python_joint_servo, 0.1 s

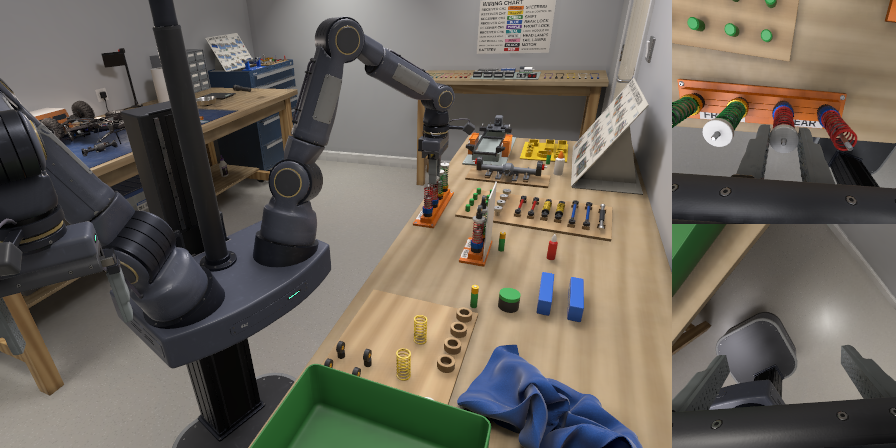R joints -26 -12 -34 100 -26 87 16, 310 -378 255, 0 1 -100, -39 -92 -1, 110. L joints 28 8 -40 97 -3 59 -48, 214 579 115, 0 0 -100, 31 -95 0, 27. Torso joints 504. Base. Camera 854 -449 589, -64 62 -45, 72 69 -7
right.servo_j([-0.460, -0.203, -0.601, 1.751, -0.454, 1.513, 0.278])
right.gripper.move(0.110)
left.servo_j([0.481, 0.147, -0.705, 1.686, -0.045, 1.024, -0.834])
left.gripper.move(0.027)
torso.move(0.504)
base.move(0.000, 0.000, 0.000)

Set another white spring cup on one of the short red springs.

left.servo_j([0.484, 0.151, -0.705, 1.689, -0.042, 1.017, -0.838])
left.gripper.move(0.021)
